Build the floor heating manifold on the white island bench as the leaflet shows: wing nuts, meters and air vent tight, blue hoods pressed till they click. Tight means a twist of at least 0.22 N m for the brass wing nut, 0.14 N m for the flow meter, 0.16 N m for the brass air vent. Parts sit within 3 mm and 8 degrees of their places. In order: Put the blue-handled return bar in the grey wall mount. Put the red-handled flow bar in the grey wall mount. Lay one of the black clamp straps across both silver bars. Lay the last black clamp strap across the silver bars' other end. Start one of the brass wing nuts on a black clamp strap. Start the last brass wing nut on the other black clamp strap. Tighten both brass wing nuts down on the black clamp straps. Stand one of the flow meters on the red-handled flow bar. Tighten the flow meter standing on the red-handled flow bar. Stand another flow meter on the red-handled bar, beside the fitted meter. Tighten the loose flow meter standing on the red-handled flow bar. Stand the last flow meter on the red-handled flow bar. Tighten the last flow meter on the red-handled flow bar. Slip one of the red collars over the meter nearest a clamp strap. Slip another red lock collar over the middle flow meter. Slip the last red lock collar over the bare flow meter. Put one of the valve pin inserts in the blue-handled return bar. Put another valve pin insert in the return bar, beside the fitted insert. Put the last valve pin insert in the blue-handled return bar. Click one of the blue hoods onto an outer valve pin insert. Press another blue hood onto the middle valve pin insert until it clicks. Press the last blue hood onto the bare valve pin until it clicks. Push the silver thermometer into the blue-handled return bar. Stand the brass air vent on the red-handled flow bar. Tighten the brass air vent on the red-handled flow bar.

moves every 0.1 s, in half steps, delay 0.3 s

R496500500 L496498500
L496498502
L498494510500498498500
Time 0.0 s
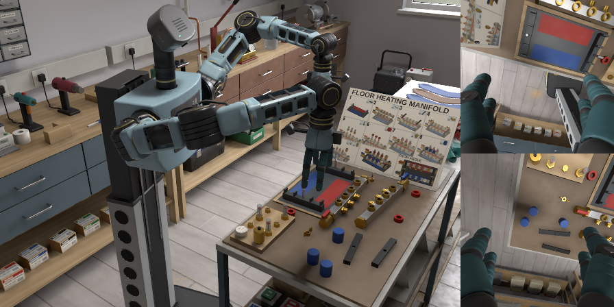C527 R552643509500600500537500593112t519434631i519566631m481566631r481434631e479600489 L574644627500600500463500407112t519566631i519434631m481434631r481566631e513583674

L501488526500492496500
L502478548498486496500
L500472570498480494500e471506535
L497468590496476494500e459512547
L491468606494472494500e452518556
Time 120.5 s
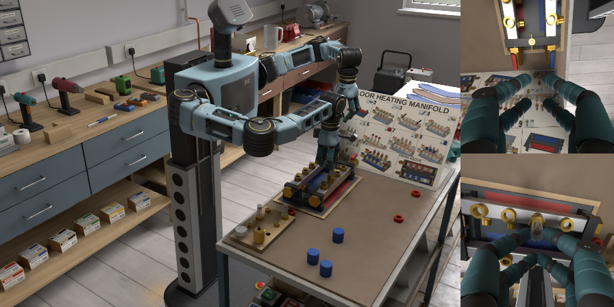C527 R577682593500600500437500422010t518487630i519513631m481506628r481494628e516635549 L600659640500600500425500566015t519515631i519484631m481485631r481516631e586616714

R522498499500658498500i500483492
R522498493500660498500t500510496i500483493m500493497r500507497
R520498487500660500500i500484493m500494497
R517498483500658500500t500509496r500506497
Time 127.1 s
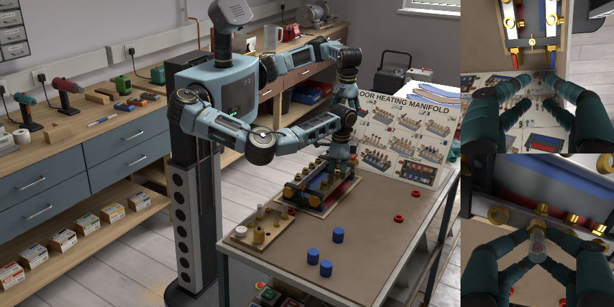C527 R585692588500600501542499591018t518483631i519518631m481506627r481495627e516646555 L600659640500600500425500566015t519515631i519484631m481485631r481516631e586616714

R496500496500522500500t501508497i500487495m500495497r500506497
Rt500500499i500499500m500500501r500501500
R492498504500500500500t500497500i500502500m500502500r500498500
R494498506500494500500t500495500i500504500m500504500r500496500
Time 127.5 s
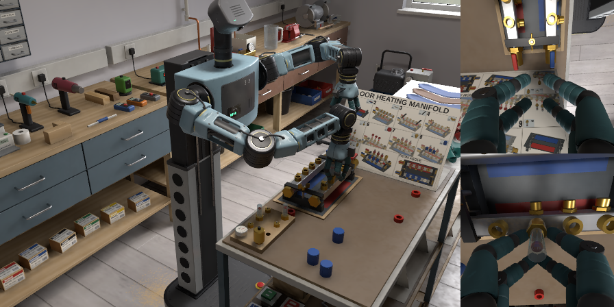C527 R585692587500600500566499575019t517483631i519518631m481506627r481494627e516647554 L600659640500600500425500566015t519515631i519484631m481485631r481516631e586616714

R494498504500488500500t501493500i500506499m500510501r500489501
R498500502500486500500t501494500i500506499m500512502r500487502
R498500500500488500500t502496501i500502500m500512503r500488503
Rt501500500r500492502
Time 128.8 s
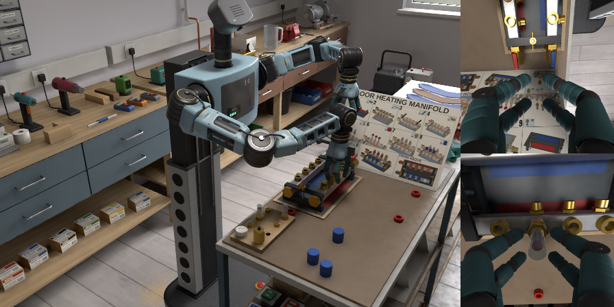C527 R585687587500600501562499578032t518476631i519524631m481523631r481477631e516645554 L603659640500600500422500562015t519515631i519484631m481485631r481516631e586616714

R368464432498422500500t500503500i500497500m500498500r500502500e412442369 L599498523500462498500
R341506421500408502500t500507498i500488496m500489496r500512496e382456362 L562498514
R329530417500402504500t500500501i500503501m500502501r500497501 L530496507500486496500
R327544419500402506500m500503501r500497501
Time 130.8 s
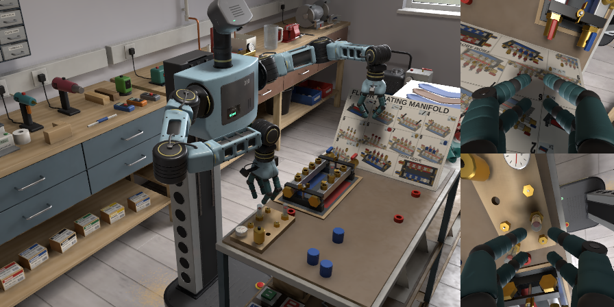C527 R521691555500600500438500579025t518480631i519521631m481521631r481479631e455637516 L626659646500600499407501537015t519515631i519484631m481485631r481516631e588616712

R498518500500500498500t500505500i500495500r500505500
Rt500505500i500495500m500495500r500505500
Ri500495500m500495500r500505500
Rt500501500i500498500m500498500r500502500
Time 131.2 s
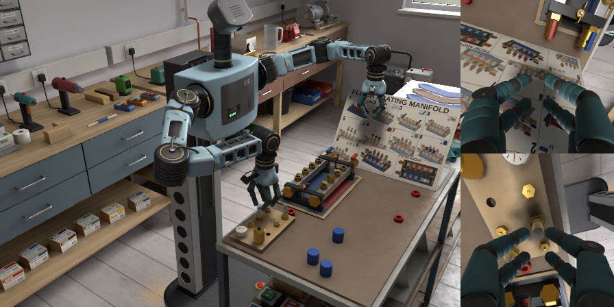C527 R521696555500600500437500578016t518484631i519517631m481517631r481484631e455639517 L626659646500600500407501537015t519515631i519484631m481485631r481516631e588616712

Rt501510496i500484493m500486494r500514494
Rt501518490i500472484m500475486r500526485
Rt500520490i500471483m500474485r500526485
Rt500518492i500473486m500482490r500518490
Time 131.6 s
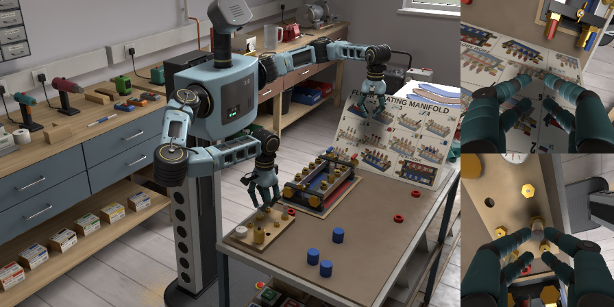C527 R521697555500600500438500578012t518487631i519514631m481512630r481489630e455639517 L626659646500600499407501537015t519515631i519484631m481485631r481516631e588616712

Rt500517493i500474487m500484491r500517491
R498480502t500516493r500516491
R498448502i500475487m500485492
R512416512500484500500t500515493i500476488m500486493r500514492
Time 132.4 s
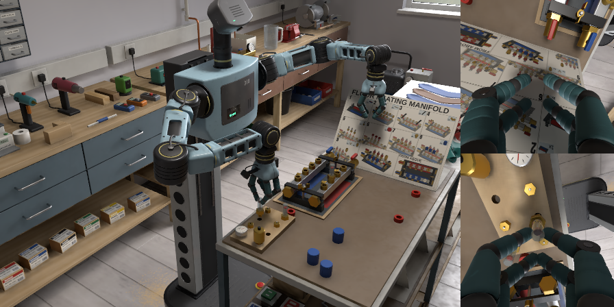C527 R523687557501600500432501573010t519488630i519514631m481506628r481495628e458637516 L626659646501600500407501537015t519515631i519484631m481485631r481516631e588616712

R611410585500372500500m500489494r500511494e651440543
R613420588500366500500t500512495i501480491e644430557 Le502502498
R617428588500362498500i501480491m500490495r500510495e634426572 Le502494496
R619438590500360498500e625438584
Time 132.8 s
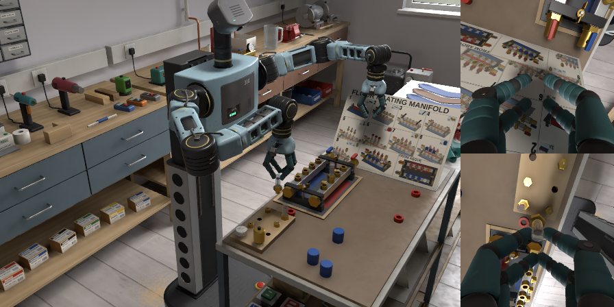C527 R539671568499600500402499522010t519488630i519514631m481506628r481495628e481630519 L626659646500600500407501537015t519515631i519484631m481485631r481516631e588616712

R621450590500360498500i501480491
R621470592502358498500i501480491
R623490592502358498500i501480491
R615524586502366496500i501481491
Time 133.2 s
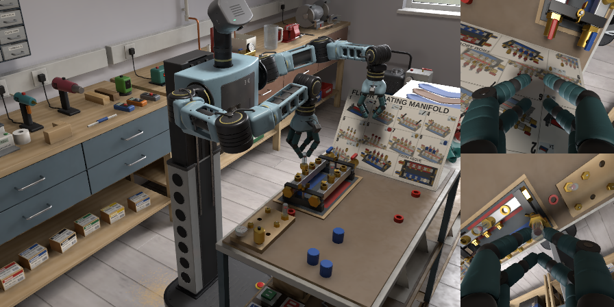C527 R558660582499600499414498449010t519488630i519514631m481506628r481495628e502619532 L626659646500600500407501537015t519515631i519484631m481485631r481516631e588616712

R602562577502380496500
R580590559502406496500
R551602536500438496500
R527586517500466496500
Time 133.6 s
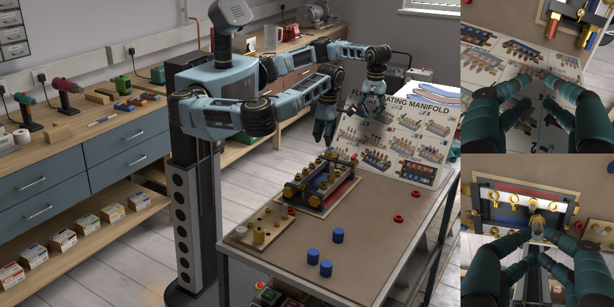C527 R577662596498600499472499404010t519488630i519514631m481506628r481495628e517619550 L626659646500600500407501537015t519515631i519484631m481485631r481516631e588616712

R508556506
Rt500511495i501481491
Ri501481491
Ri501480491
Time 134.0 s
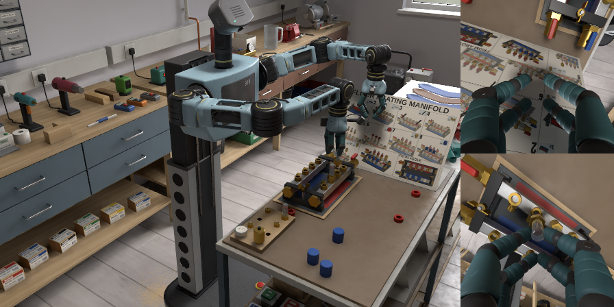C527 R584676601499600499499499400010t519488630i519514631m481506628r481495628e521625557 L626659646500600499407501537015t519515631i519484631m481485631r481516631e588616712

R498500500500500498500i501480491
R498500498t500512495i501479490m500489494r500511494
R498506498500500498500i502479490
R498512498i502479490
R498518500500500498500i502479490
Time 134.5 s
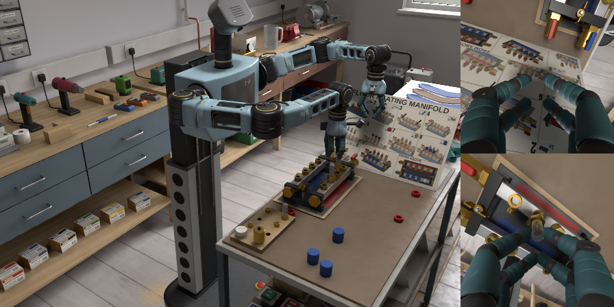C527 R584677601500600499500499400010t519488630i519514631m481506628r481495628e521625557 L626659646500600499407501537015t519515631i519484631m481485631r481516631e588616712

R498520500i502479490
Ri502479490
R498508500i502479490
Ri502479490
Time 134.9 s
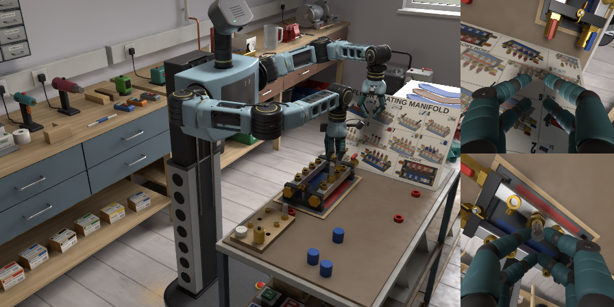C527 R584679600500600499500499400010t519488630i519514631m481506628r481495628e521627557 L626659646500600499407501537015t519515631i519484631m481485631r481516631e588616712

Ri502479490
Ri502479490
Ri502479490
R496500500i502479490
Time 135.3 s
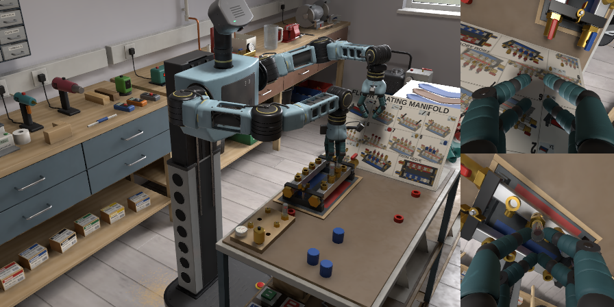C527 R584681601501600499500499400010t519488630i519514631m481506628r481495628e521627557 L626659646500600499407501537015t519515631i519484631m481485631r481516631e588616712

R496502500i502479490
R498504504500526500500i502479490
R500502510500572500500i502479489
R505502518500616500500i502479490
R511500520500644500500i502479490
R515500520500654500500i502479490r500512494
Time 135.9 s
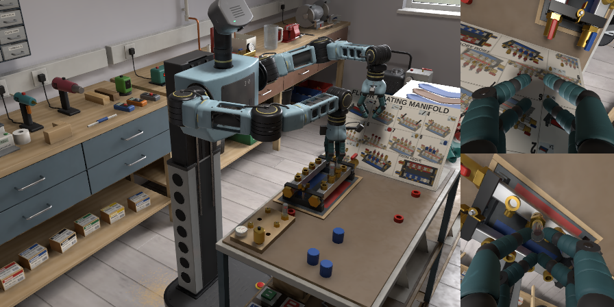C527 R584681601501600499494499400010t518488630i519514631m481506628r481495628e521627557 L626659646500600499407501537015t519515631i519484631m481485631r481516631e588616712

R518500515500658498500i502478490
R520500511500658498500i502478490
R524500505500658498500i502478490
R524500501502658498500i502478489
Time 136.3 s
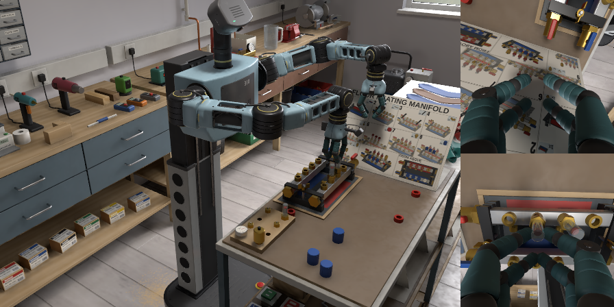C527 R586681604499600499427499432010t518488630i519514631m481506628r481495628e523628562 L626659646500600499407501537015t519515631i519484631m481485631r481516631e588616712

R524500495502658498500i502478489
R522500489502658498500i502478489r500511494
R520500485500658500500i502479489
R515500482500658500500i503479489
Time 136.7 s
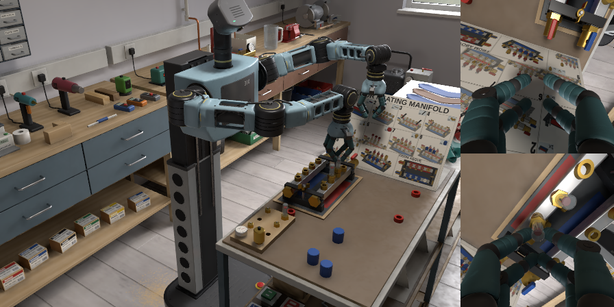C527 R589681605499600500401499512010t518488630i519514631m481506628r481495628e524628566 L626659646500600499407501537015t519515631i519484631m481485631r481516631e588616711

R511500478500658500500i503479489
R507500476500658498500i503478490r500512494e498508494
R501500474500660498500t500513495i503478490m500488494e496510486
R495500474500660498500i503478489e493514480
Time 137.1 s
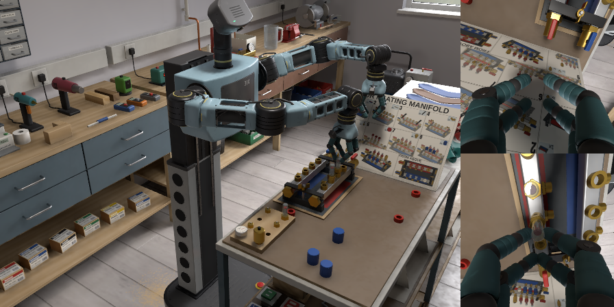C527 R593682603499600501445499583010t519488630i519514631m481506628r481495628e525628568 L626659646500600499407501537015t519515631i519484631m481485631r481516631e588616712

R491500474502660498500i503478489r500512493e493514474
R489502478502632500500i503478490r500512494e491510476
R492500486502586500500t500513495i503479490m500489494
Ri503480490r500511494
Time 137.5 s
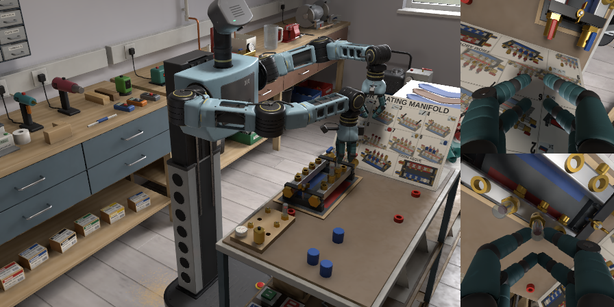C527 R593682599500600501528499596010t519488631i519513631m481506628r481495628e524629564 L626659646500600499407501537015t519515631i519484631m481485631r481516631e588615712

Rt499512495i503480491m500490495
Ri503480491r500510495
Ri503481491
Rt500509497i502485494m500493497r500508497
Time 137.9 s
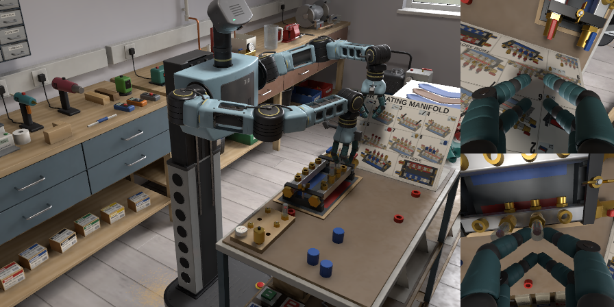C527 R592682597501600501569499572010t519487631i519513631m481506628r481495628e523630562 L626659646500600499407501537015t519515631i519484631m481485631r481516631e588615712

R498500500498496500500t500503499i501495498m500498499r500503499
R498500500498494500500t500499500i500501500m500501500r500499500
R500500500498490500500t500497500i500503500m500503500r500497500
R500500502498482500500t500495500i500505500m500505500r500495500
R502498508498444500500t500495500i500506500m500508501r500491501
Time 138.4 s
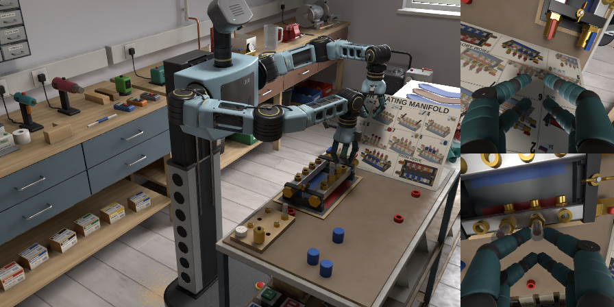C527 R592682597500600501569499572011t518486631i519514631m481507628r481494629e523630563 L626659646500600499407501537015t519515631i519484631m481485631r481516631e588615712

R502498514498402500500i500503500m500508502r500491502
R503498520500368498500t500499500m500507502r500492502
R501498522500352498500
R497498524500348500500m500503501r500497501
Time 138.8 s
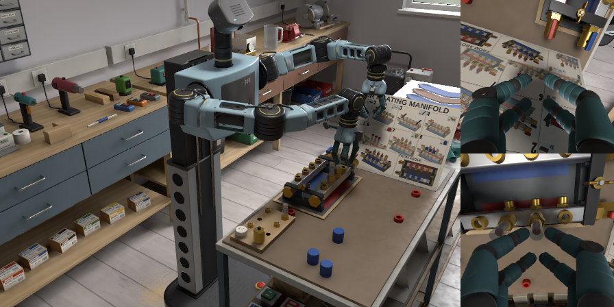C527 R593682598500600500556500583021t518481631i519519631m481512629r481488629e524629564 L626659646500600500407501537015t519515631i519484631m481485631r481516631e588615712

R491498522500346500500
R487498522500346500500
R483498521500346500500r500499500
R479498517500346500500m500501500
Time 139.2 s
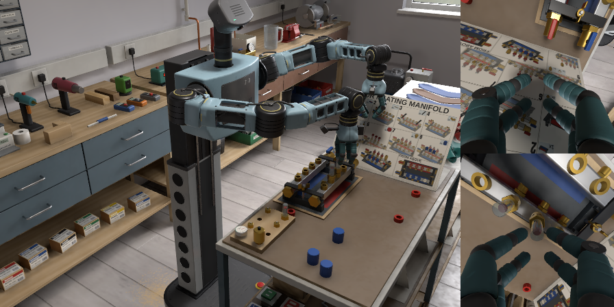C527 R593682601500600500481500598022t518481631i519519631m481518631r481482631e524628567 L626659646500600499407501537015t519515631i519484631m481485631r481516631e588615712

R474498513500346500500
R472500507500344500500
R472500501500344500500
R472500495500344500500
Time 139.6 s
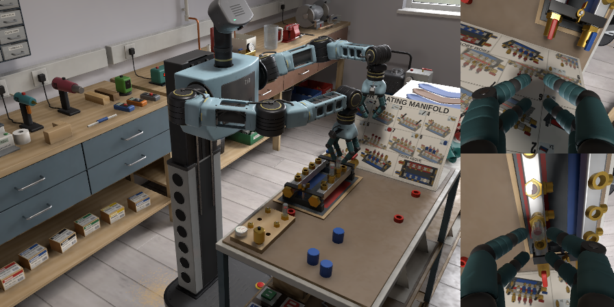C527 R591682604500600500414500551022t518481631i519519631m481519631r481481631e524628566 L626659646500600499407501537015t519515631i519484631m481485631r481516631e588615712

R474498491500346500500
R476498487500346500500
R479498483500346500500
R483498479500346500500
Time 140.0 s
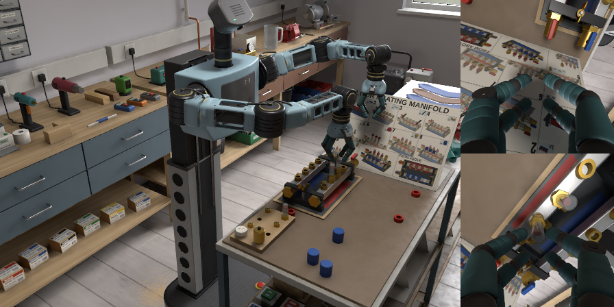C527 R587682605500600500405500469022t518481631i519519631m481519631r481481631e523627562 L626659646500600499407501537015t519515631i519484631m481485631r481516631e588615712

R487500478500352500500t501505500i500495500m500496500r500505500
R489500482500390500500
R494500488500434500500t500505500m500496500
Rt500503500i500496500m500496500r500504500
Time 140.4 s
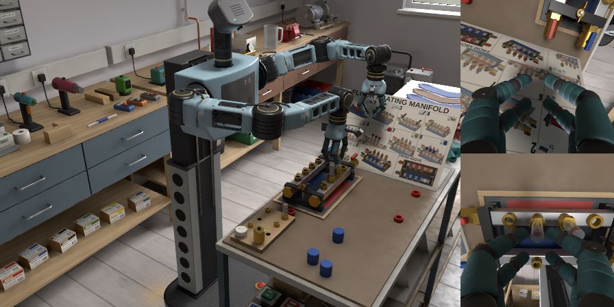C527 R585682602500600500460500408022t518481631i519519631m481519631r481481631e521627557 L626659646500600499407501537015t519515631i519484631m481485631r481516631e588615712

R496498500500496500500t500506498i500491497m500492497r500509497
R498498506500544500500t500512494i500482492m500483492r500517492
R500498514500592500500t500513494i500482491m500484492r500516492
R505498520500632500500t500513494i500482491r500512494e509508524
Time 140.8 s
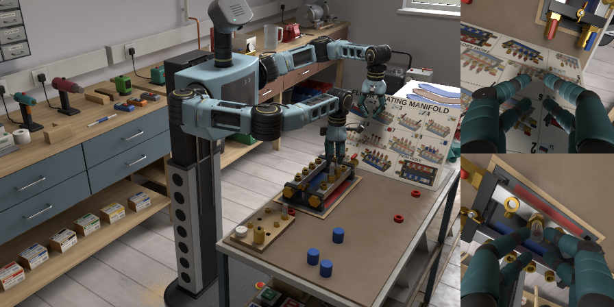C527 R584682600500600500498500400013t519485632i519515631m481514631r481486631e521627556 L626659646500600499407501537015t519515631i519484631m481485631r481516631e588615712

R509498520500650498500t500513495i500481492m500489496r500510495e511512528
R513498518500656498500t500514494i500479490m500488494r500512494e511510530
R517498515500658498500
R520498509500658498500i500479490m500489494
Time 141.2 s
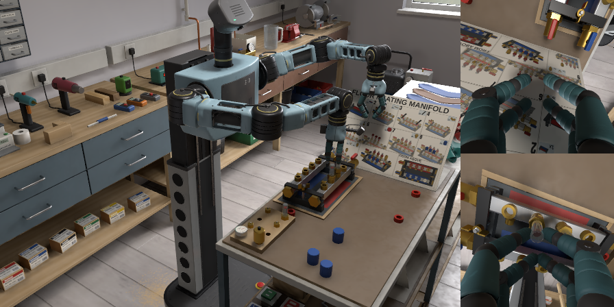C527 R585682602500600500452500412010t519487630i519513630m481506627r481495627e522628559 L626659646500600499407501537015t519515631i519484631m481485631r481516631e588615712

R522498505500660498500t500513495i500480491m500490495r500511495
R522498499500658500500
R522498493500658500500t500511496i500482492m500491496r500509496
R520498489500658498500i500483492m500492496r500508496
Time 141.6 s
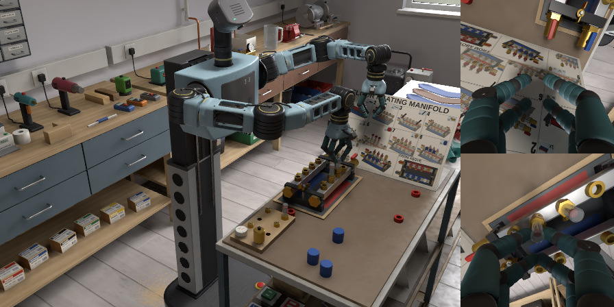C527 R588682605500600500402500479010t518487630i519513631m481506627r481495628e523628564 L626659646500600499407501537015t519515631i519484631m481485631r481516631e588615712

R518498485500658498500t501509496i500484493m500494497r500507497
R513498482500658498500t501508497i500485494m500495498r500506498
R509498478500658498500i500486494m500496498r500505498
R503498476500658498500i500487495r500504498
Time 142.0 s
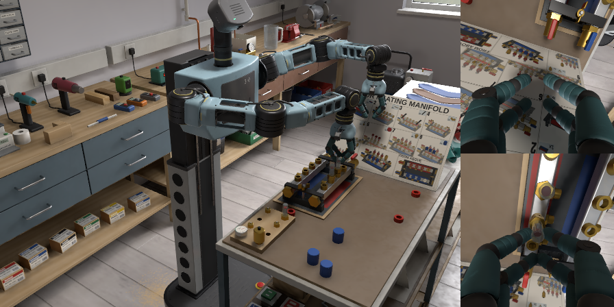C527 R592682604500600500421500561010t518488631i519514631m481506628r481495628e524628567 L626659646500600499407501537015t519515631i519484631m481485631r481516631e588615712

R499498474500660498500t500507497m500496498
R493498474502660500500t500507498i500488496m500497499r500503499
R489498476502652500500
R489498484500610500500
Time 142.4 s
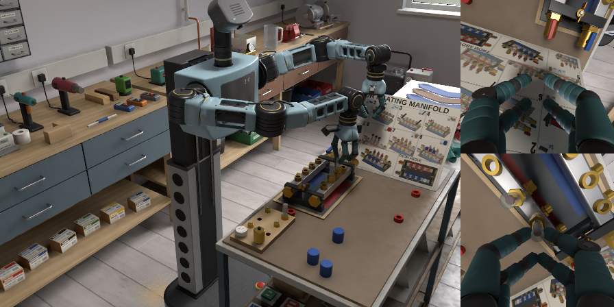C527 R593682600500600500495500600011t519487631i519514631m481507628r481494628e524629566 L626659646500600499407501537015t519515631i519484631m481485631r481516631e588615712

R492498490500562500500i500490496m500498499r500502499
Rt500506498i500492497m500499500r500501500
R496498498500508500500t500505498i500493497m500501500r500499500
Rt500504499i500495498m500502501r500498501
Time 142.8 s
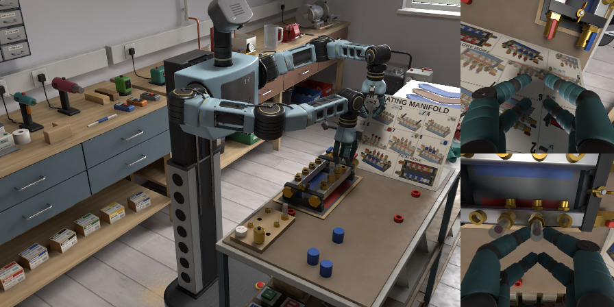C527 R592682597500600500565500576011t519486631i519513631m481507628r481494629e523629563 L626659646500600499407501537015t519515631i519484631m481485631r481516631e588615712

Rm500503501r500497501
Ri500495498m500502501
R496498500500498500500t500502499i500498499m500501500r500499500
R496498500500494500500t500500499i500499500m500499500r500501500
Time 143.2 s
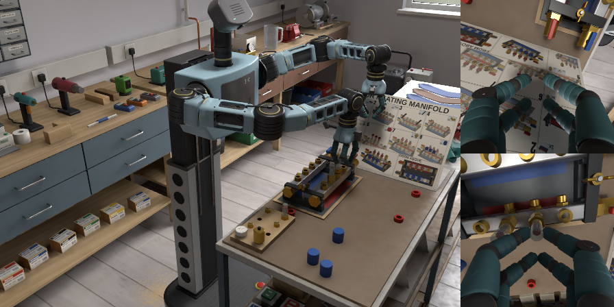C527 R592682597500600500570500571012t519486632i519514631m481509629r481492629e523629563 L626659646500600499407501537015t519515631i519484631m481485631r481516631e588615712

R496498500500492500500t500498500i500502500m500501500r500499500
R498498500500490500500t500496500i500504500m500503500r500497500
R498498504500466500500t500495500i500505500m500506501r500493501
R502498510500424500500m500507501r500492501
R503498518500384500500t500498500i500502500m500506501r500493501
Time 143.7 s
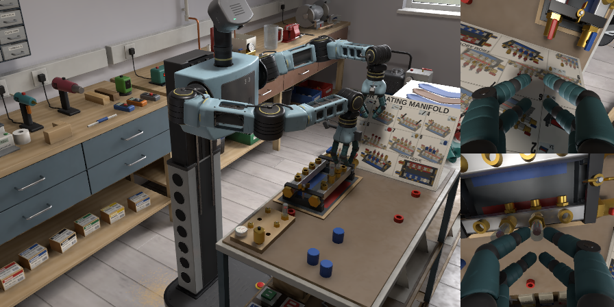C527 R592682597500600500568500573015t519484631i519515631m481510629r481491630e523629563 L626659646500600499407501537015t519515631i519484631m481485631r481516631e588615712

R503498522500358500500r500495501
R499498524500348500500t500501500m500503501
R495498524500346500500
R489498520500346498500r500499500
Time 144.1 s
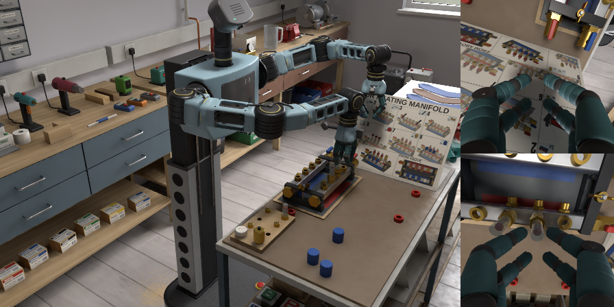C527 R593682599500600500533500594023t519480631i519519631m481516630r481484631e524628565 L626659646500600499407501537015t519515631i519484631m481485631r481516631e588615712

R485498520500346500500r500499500
R481498517500346500500
R476498515500344500500
R474500509500344500500e495504484
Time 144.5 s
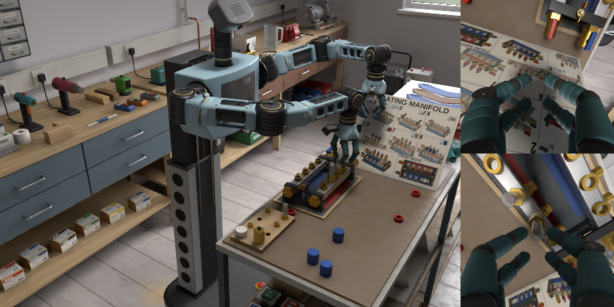C527 R593682603500600500451500587022t519481631i519519631m481518631r481482631e524628566 L626659646500600499407501537015t519515631i519484631m481485631r481516631e588615712

R472500503500346500500e493510480
R472500499500346500500e493506478
R472498493500346500500e491502474
R474500489500346500500
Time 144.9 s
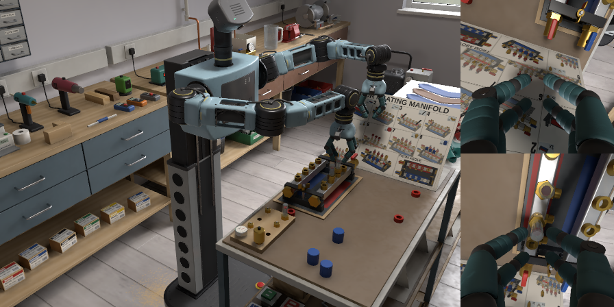C527 R590682605500600500402500521022t519481631i519519631m481518631r481481631e524628564 L626659646500600499407501537015t519515631i519484631m481485631r481516631e588615712

R478498485500346500500
R481498483500346500500
R485498478500344500500
R489498480500368500500t500506500i500494500m500495500r500505500
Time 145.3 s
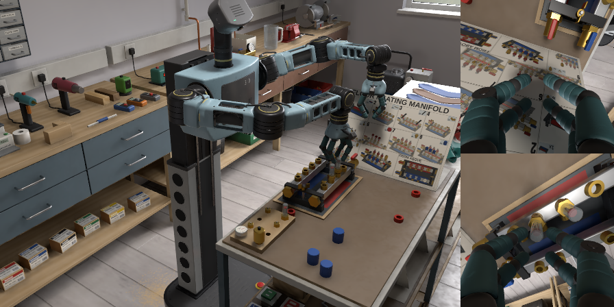C527 R586682604501600500419501441022t519481631i519519631m481518631r481481631e522628559 L626659646500600499407501537015t519515631i519484631m481485631r481516631e588615712

R493498484500412500500
Rm500495500r500505500
R496500496500482500500t500503499i500496499m500497499r500503499
R496500502500518500500t499508496i500489495m500490496r500510496
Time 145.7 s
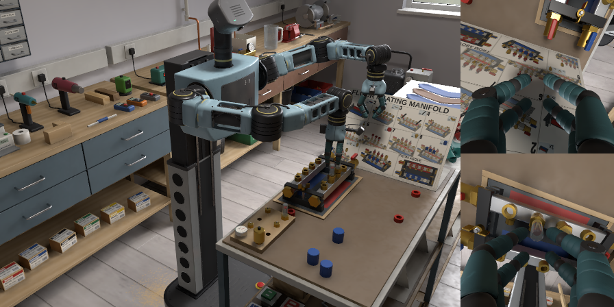C527 R584682601500600500486500401017t519484631i519517631m481517631r481483631e521627556 L626659646500600499407501537015t519515631i519484631m481485631r481516631e588615712

R498500510500568500500t499512494i500482491m500484492r500516492
R503498518500614500500t500511495i500484492m500487494r500513494
R507498520500644500500t500513495i500482492m500489495r500511495
R511498520500654500500t500514494i500480490m500488494r500512494
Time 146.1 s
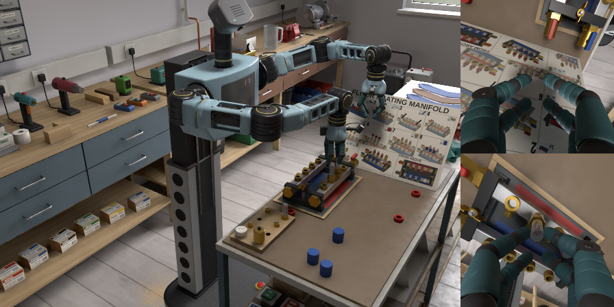C527 R584682601500600500493500400012t519486631i519514631m481510629r481490629e521627556 L626659646500600499407501537015t519515631i519484631m481485631r481516631e588615712

R515498516500658498500t500515494i500478490m500487494r500513494
R518498511500658498500i500479490
R520498507500658498500t501514494m500488494r500512494
R520498501500658500500t501513495i500480491m500489495r500511495
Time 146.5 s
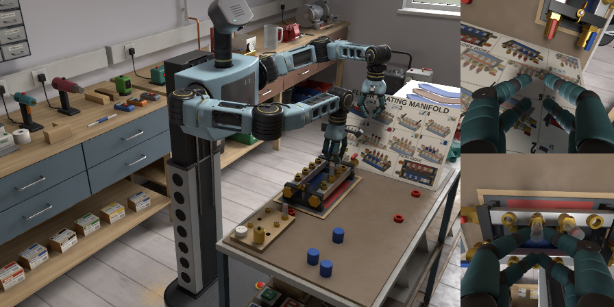C527 R585682604500600500427500432010t518487630i519513630m481505627r481494627e522627560 L626659646500600499407501537015t519515631i519484631m481485631r481516631e588615712

R522498495500660500500t501512496i499482492m500491496r500509496
R520498491500660500500t500511496i499483493m500492496r500508496
R518498485500658498500t500510496i499484493m500493496r500507496e507506520
R513498482500658498500t500509496i499486494m500495497r500505497e502510512
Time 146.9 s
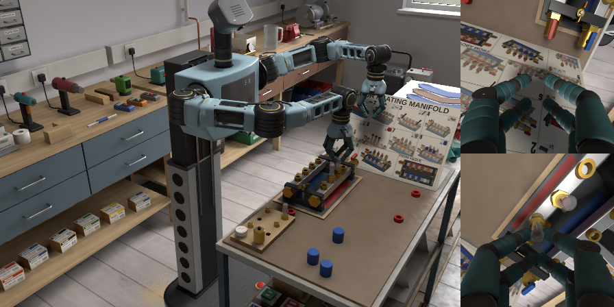C527 R589682605500600500401500511010t518487630i519513631m481505628r481494628e524627565 L626659646500600499407501537015t519515631i519484631m481485631r481516631e588615712

R509498478500658498500t500507497i499487495m500497498r500503498
R505498476500658500500i499488495m500497499r500503499
R499498476500658500500i499488495
R495498474500658500500t501508497i499486494m500495498r500505498
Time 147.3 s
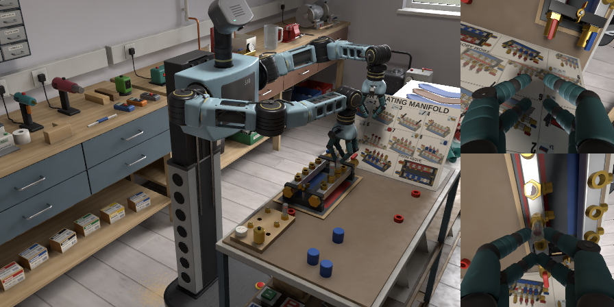C527 R593682603500600500445500583010t518487631i519514631m481506628r481494628e524628566 L626659646500600499407501537015t519515631i519484631m481485631r481516631e588615712

R489498476500660500500
R487498480500634500500
R490498486500586500500i499487495m500496498
R492498494500542500500i499487495r500504498
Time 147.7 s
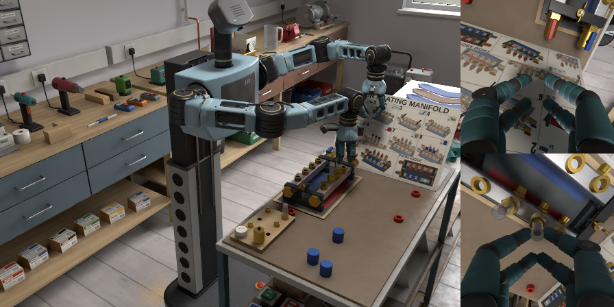C527 R593682599500600500528500596011t518487631i519514631m481506628r481493628e524629564 L626659646500600499407501537015t519515631i519484631m481485631r481516631e588615712

Ri499487495
Ri499487495
Ri499487495
Ri499487495
